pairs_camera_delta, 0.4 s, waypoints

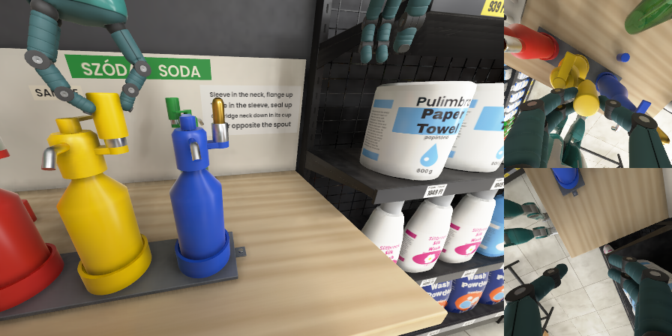R 190 -171 253, -1 93 37, 17 -36 92, 59, tips 0 -39 145, 12 38 147, -12 37 147. L -195 -90 242, 0 93 37, 78 -23 58, 24, tips 0 21 144, 12 -22 146, -12 -20 146. Base. Camera 301, 0 -93 -37

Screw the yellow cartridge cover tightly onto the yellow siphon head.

R: position x=+0 y=+0 z=+1 rotation rx=-0.3 ry=-0.2 rz=-0.5 grip=+1 thumb thumb_x=+0 thumb_y=+0 thumb_z=+0 index index_x=+0 index_y=-1 index_z=+0 middle middle_x=+0 middle_y=+0 middle_z=+0 | L: position x=+2 y=+2 z=-6 rotation rx=+0.0 ry=+6.3 rz=+2.5 grip=-15 thumb thumb_x=+0 thumb_y=-22 thumb_z=-9 index index_x=+0 index_y=+19 index_z=-6 middle middle_x=+0 middle_y=+18 middle_z=-6 | base forward=+0 left=+0 turn_left=+0.0
